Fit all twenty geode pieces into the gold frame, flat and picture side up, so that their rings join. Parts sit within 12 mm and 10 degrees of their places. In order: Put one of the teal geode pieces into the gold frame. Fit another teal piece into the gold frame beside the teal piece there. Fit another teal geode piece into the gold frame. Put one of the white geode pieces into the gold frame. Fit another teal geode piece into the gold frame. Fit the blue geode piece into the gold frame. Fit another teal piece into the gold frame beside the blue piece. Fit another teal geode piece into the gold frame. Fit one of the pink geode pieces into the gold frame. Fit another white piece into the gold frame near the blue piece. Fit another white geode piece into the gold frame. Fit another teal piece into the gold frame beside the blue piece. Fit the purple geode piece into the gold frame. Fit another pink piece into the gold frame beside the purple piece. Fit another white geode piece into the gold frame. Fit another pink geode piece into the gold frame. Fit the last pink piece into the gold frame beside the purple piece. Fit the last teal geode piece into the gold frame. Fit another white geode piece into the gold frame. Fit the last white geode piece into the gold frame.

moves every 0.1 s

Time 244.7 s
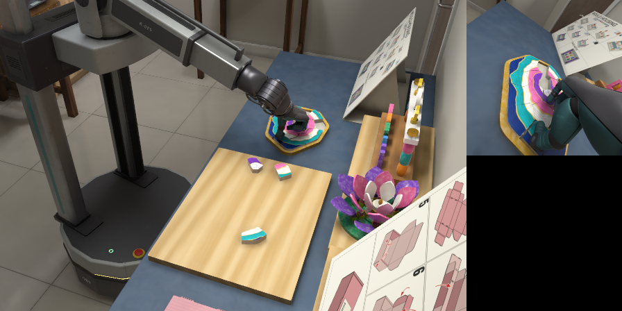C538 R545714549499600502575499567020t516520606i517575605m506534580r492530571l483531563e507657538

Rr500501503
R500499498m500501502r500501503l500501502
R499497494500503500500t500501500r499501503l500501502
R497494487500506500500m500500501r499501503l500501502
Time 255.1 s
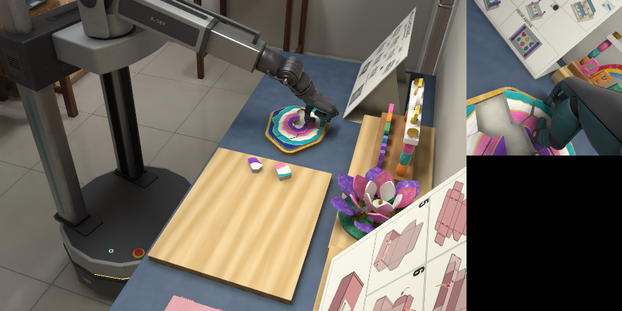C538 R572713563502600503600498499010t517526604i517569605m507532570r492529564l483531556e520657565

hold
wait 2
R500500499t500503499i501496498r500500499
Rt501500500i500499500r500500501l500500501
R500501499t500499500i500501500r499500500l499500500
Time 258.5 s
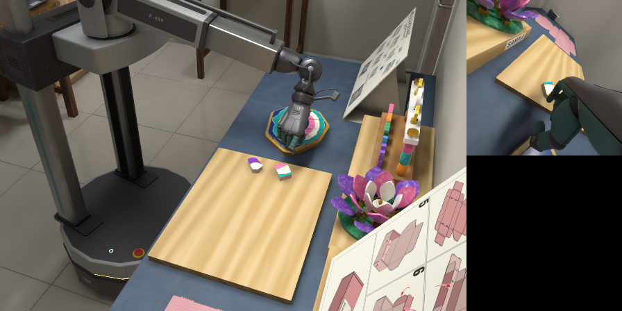C538 R546706518502600500448501414022t516520606i517576605m507536587r492531578l482532570e533651551

R486500472501536502500
R486500472501536501500
R486501473500534501500
R486501475500532501500
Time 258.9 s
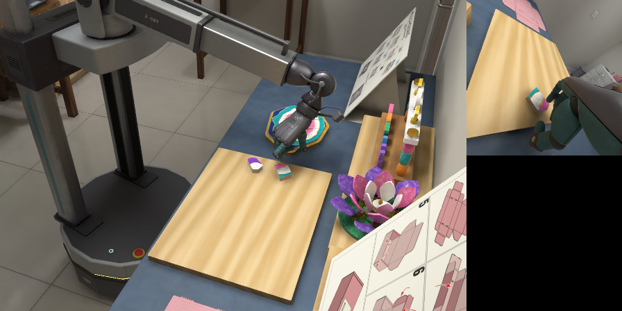C538 R540707506501600500413501451022t516520606i517576605m507536587r492531578l482532570e540652533

R489503480500526501500
R493504485500519501500
R496505491500511501500
R498504496
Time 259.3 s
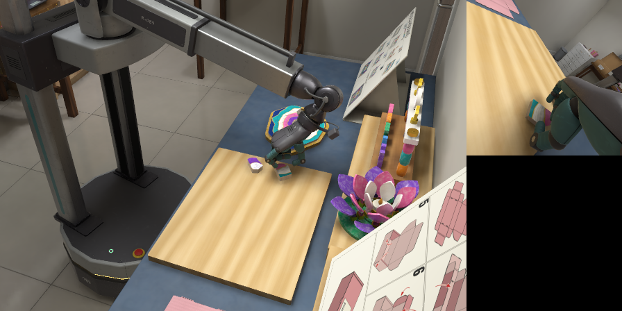C538 R537708500500600499402500478022t516520606i517576605m507536587r492531578l482532570e542653521

R499503499
hold
hold
hold
R500504500
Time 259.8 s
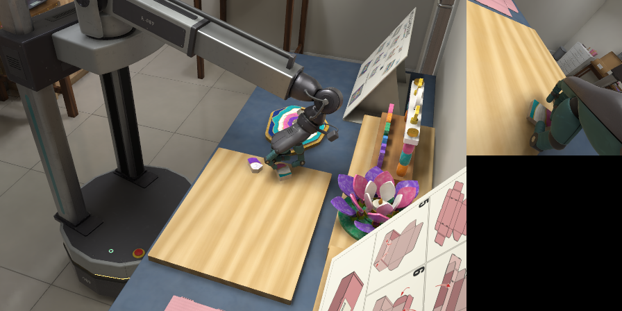C538 R537709500500600499402500478022t516520606i517576605m507536587r492531578l482532570e542654521

R499507500
R499508500
R500505499
R500503499
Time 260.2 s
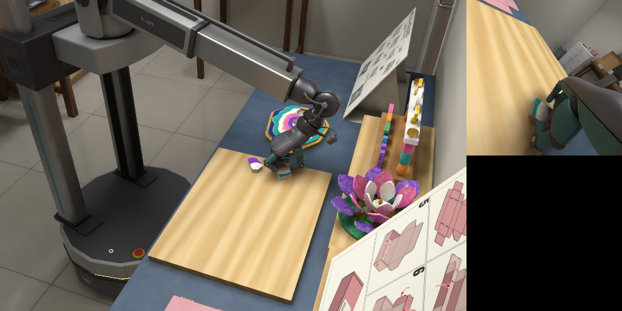C538 R536711500500600499402500478022t516520606i517576605m507536587r492531578l482532570e541656521

Rt500501500i500498500
Rt501505499i501495500
R500501499t501508499i501491500
Rt501509499i501495500
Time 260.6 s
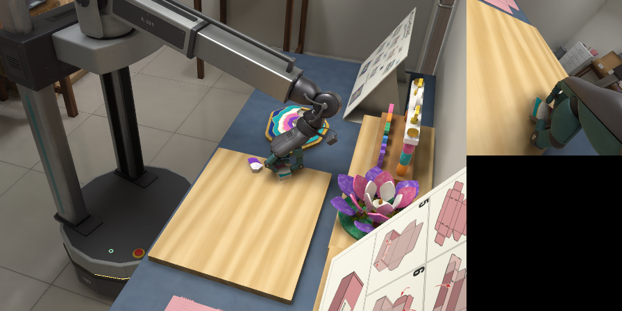C538 R536712500500600499402500478017t517522605i517573605m507536587r492531578l482532570e541657521

Rt500501500i500495500
Rt500499499i500498499m500500499l501500500
Rt500501499i501495498m500499497r500499497l501499497
Rt500505498i501494497m500498496r500499496l502499496
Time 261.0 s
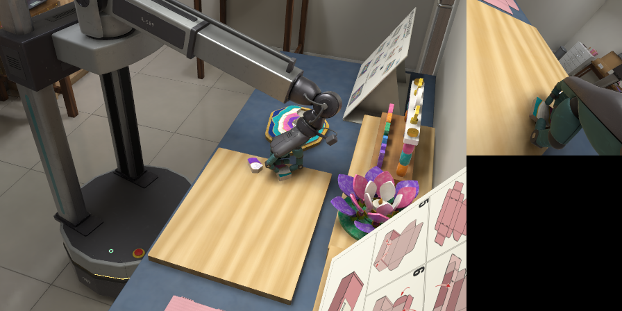C538 R536712500500600499402500478014t517524605i517569605m507536586r492531577l482532570e541657521

Rm500498496r500499496
Rt500508497i501492497m500498496r500499496l502499496
Rm500498496r500499496l501499496
Rm500499496r500499496l501499496
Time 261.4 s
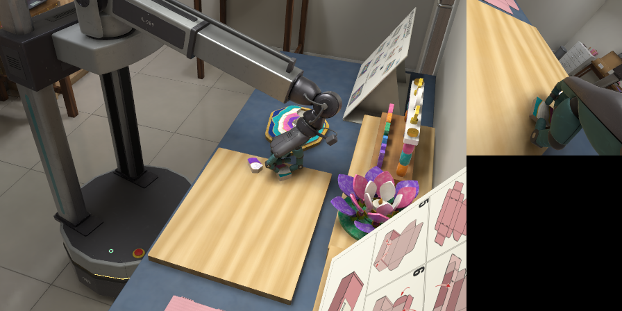C538 R536712500500600499402500478012t517524605i517569605m507534581r492530573l483531564e541657521

Rt500507497m500499496r500499496l501499496
R500500500m500499496r500499496l501500497
R500497500m500499496r500499496l501500497
R500494501m500499496r500499496
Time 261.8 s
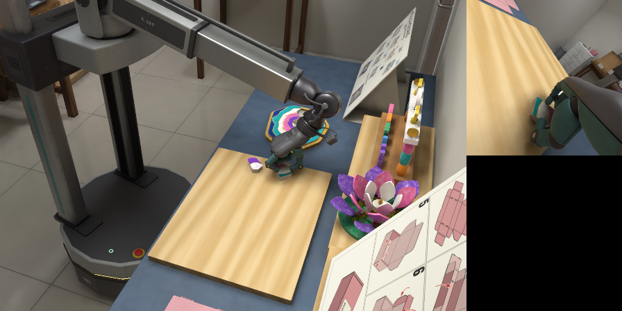C538 R536712500500600499402500478011t517524605i517569605m507532576r492528569l484530560e541657521

R502490505500495499500m500499496r500500496l500501498
R504486512500489499500
R507485524500480500500m500500497l500501499
R510487534500473500500m500501498r499500497
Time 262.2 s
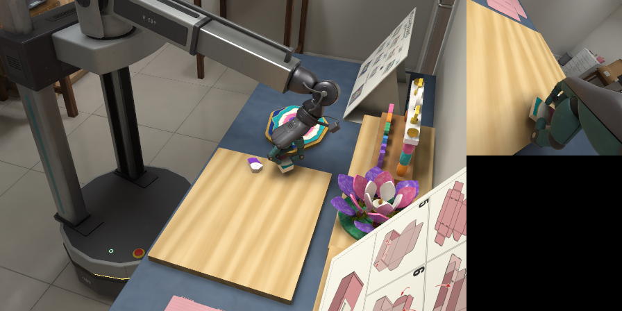C538 R538707504501600499405501468011t517524605i517569605m507531572r492528566l483531557e540652530

R512492540500468500500
R513496543500465500500
R514499544500464500500
R514500545500463500500
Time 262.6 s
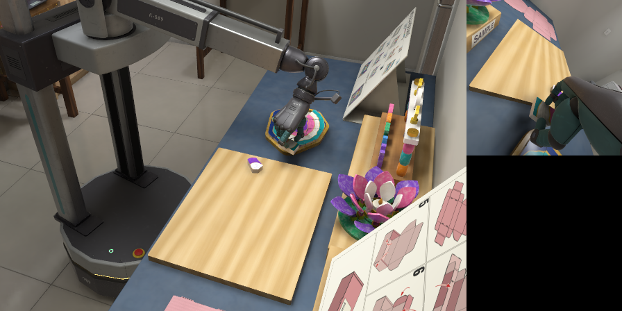C538 R544704523500600499435500424011t517524605i517569605m507532570r492528565l483531557e535650554

R513500545500463500500
R513500544500464500500
R514499544501464499500
R514500544501464499500
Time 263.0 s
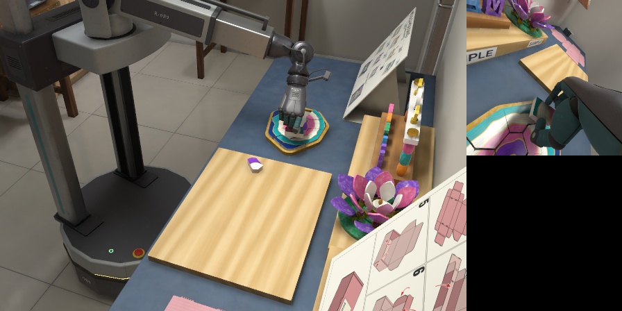C538 R549704542500600499483499401011t517524605i517569605m507532570r492528564l483531557e526649575

R513500544500464499500
R513500544500464499500
R514500543501464500500
R514501543501464500500
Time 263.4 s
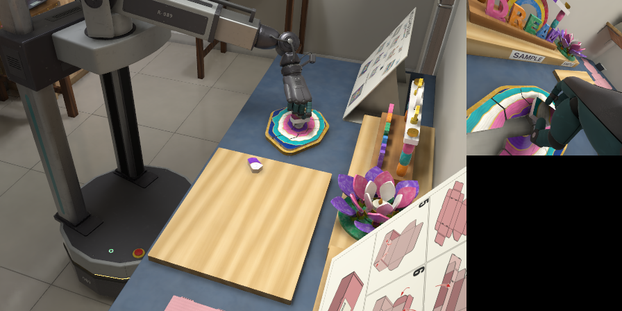C538 R555704562500600499536499407011t517524605i517569605m507532570r492528564l483531557e518649589

R513504542501465499500
R512506540501467499500
R511508532501472500500
R508510524501479500500
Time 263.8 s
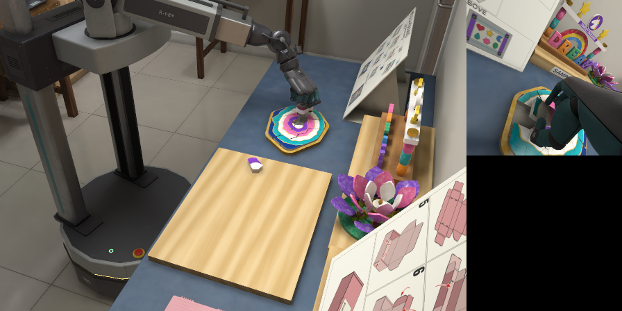C538 R560706578500600498574498433011t517524605i517569605m507532570r492528564l483531557e513650595

R505509512502489499500
R502506504502496499500
R501503500501499500500
hold
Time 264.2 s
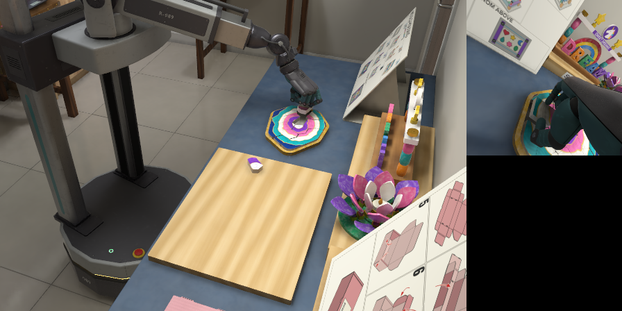C538 R561709582501600499581499441011t517524605i517569605m507532570r492528564l483531557e512653596

hold
hold
R499501498502500497500
R499502498502499495500
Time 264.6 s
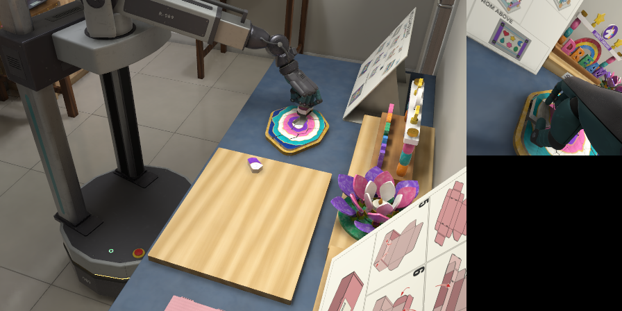C538 R561710582503600501581498441011t517524605i517569605m507532570r492528564l483531557e512653596

R499503498
R500504499
R500504499
R500504499
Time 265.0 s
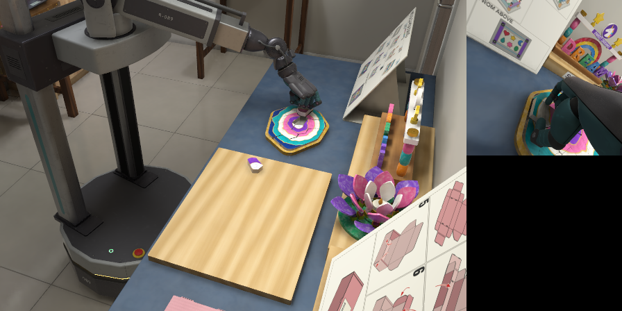C538 R561711582505600501581496442011t517524605i517569605m507532570r492528564l483531557e510655595

R500504499
R500504499
R500504499
R500503499
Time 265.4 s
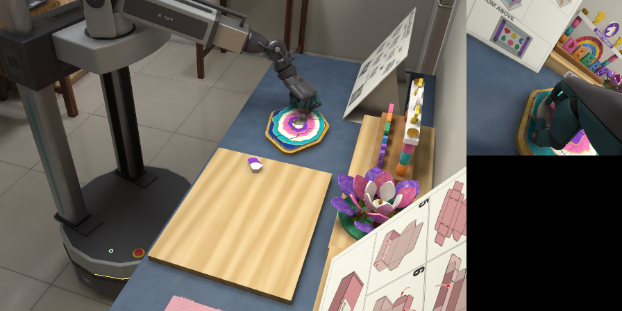C538 R561713582505600501581496442011t517524605i517569605m507532570r492528564l483531557e510656595

hold
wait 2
R500501499t500503499i501495498r500500499
Rt501500500i500499500r500500499
Rt500499500i500501500r499500500
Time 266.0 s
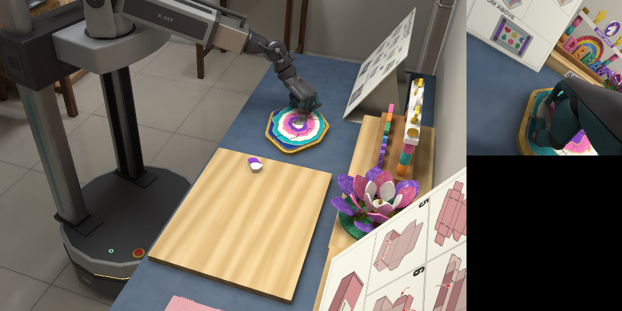C538 R561713582505600501581496442011t517524605i517569605m507532570r492528565l483531557e510657595

Rr499500500
Rt499498500i500502500r500500499
Rt499496501i499505500m500501508r500500503l500500506
Rt499497501m500502509r500503507l500500505
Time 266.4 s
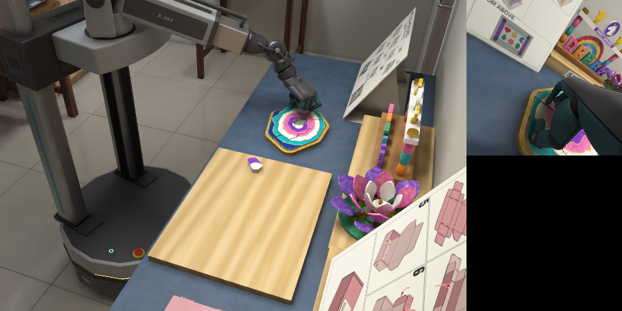C538 R561713582505600501581496442015t517522605i517572606m507533572r492528566l483531558e510657595

Rt500499500m500502509r500502508l499501510
Rm499503508l500500505
Rm499502507r500500505l500500503
R500500498t500501499i500498500m500502506r499501505l500501506
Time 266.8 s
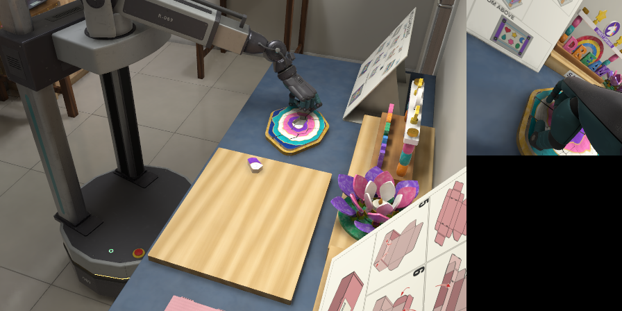C538 R561713582505600501581496442019t517521605i517575606m506535582r492530574l482531565e510657595

R498497494500498500500t500502499i501497499m500501503r499501503l500501505
R494494488500496500500t500505499i501494498m500499498r500500499l500501502
R486490476500491500500t500501500i500499500m500500501r500501500l500501502
R478488464500486501500
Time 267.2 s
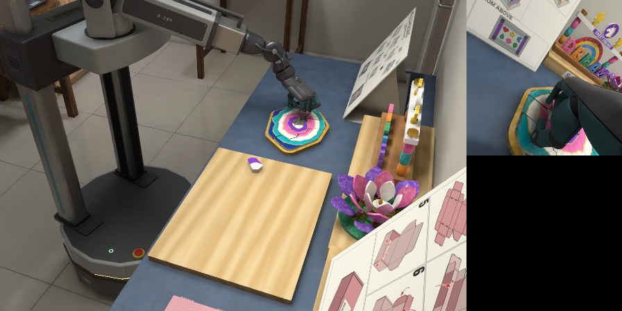C538 R558711577505600501585496447014t517524604i517571604m506535585r491531577l482532569e507655590

R471487453499482501500
R468489447499480501500
R466493444499479501500
R466497443499478501500
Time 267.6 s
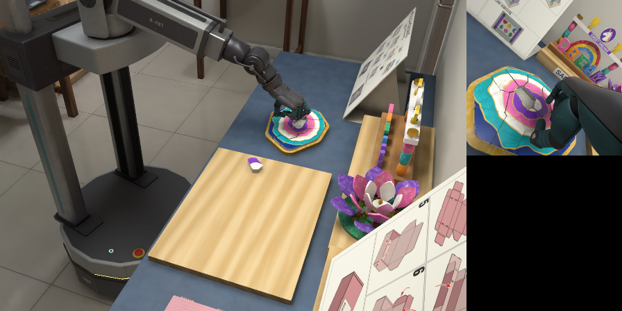C538 R547707559503600501595497469016t517523604i517573605m506536587r491532578l482532570e493650567

R467499444499478501500
R467499444499478501500
R467500444499478501500
R466501444499478501500
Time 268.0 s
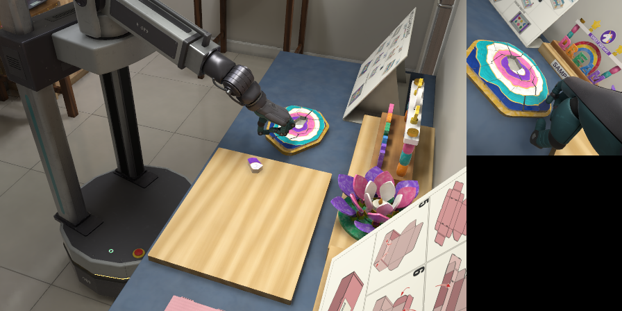C538 R533706536502600501600498500016t517523604i517573605m506536587r491532578l482532570e483650542

R467501445499479501500
R469501449499480502500
R476503459499484502500
R483505470500488502500
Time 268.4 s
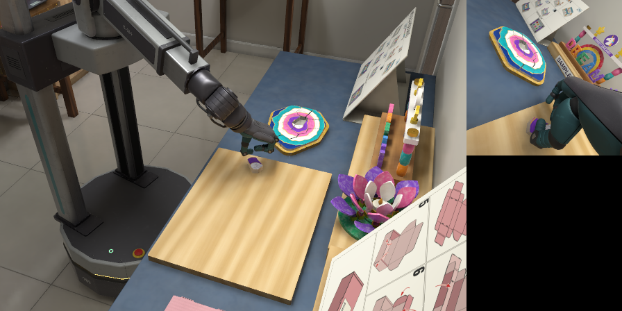C538 R518707513501600500595499531016t517523604i517573605m506536587r491532578l482532570e476651518

R490506483500493501500
R496505493
hold
hold
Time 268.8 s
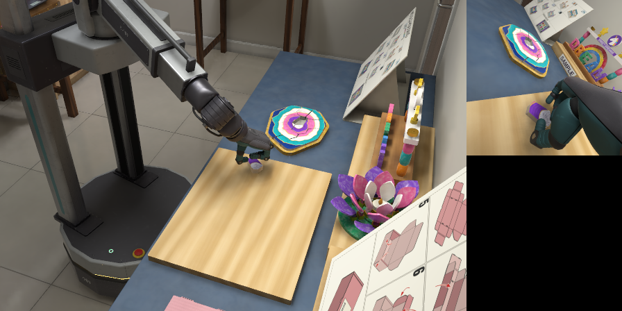C538 R515709508501600500593499537016t517523604i517573605m506536587r491532578l482532570e475652512

hold
hold
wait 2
R501501500
hold
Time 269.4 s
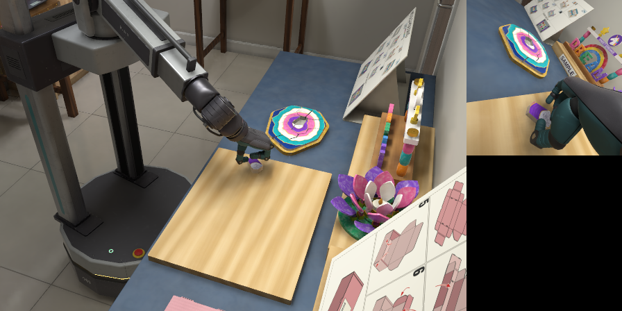C538 R516709508500600500593500536016t517523604i517573605m506536587r491532578l482532570e475652513

hold
hold
R500503499
R500507499500499500500
R500507500
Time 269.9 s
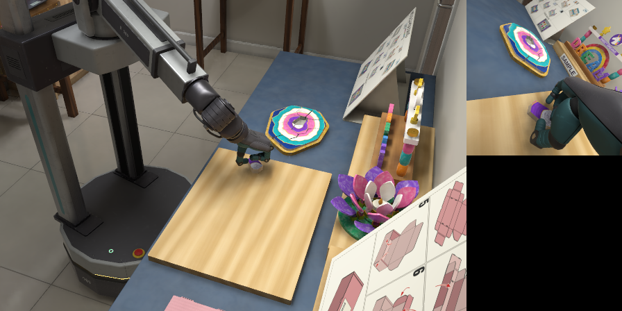C538 R516711508500600500593500537016t517523604i517573605m506536587r491532578l482532570e476654512

R500506500
hold
Rt500501500i500498500
R501501499t501505500i501495500
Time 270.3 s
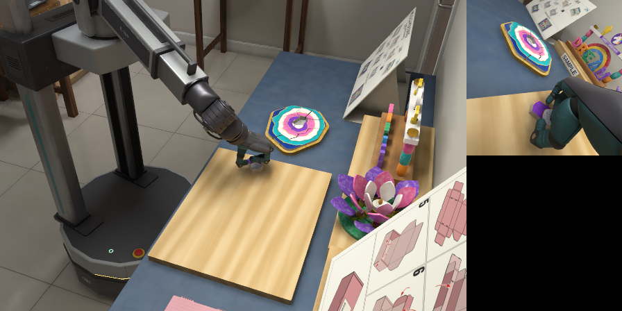C538 R516712508500600500593500537015t517524604i517572605m506536587r491532578l482532570e476655512

Rt500508499i501492499
Rt501509500i501495500
R500501500t500507500i500495500
Rt500499500i500498500
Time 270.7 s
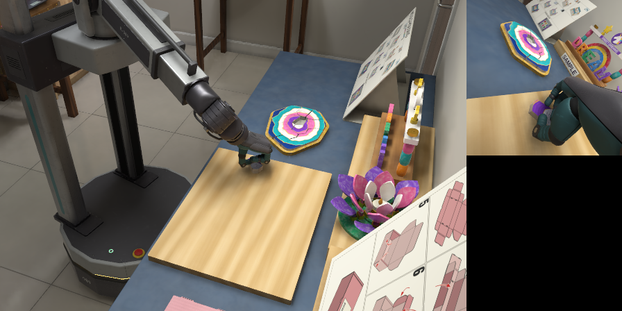C538 R516712508501600500593500537004t517532604i518566606m506536587r491532578l482532570e476655512

Rt500499500i500500499
R500501499t501500500
Rt500502500
Rt500500499i500496499m500500499r500499499l501500500
Rt500502499i501494498m500499496r500499496l501499497
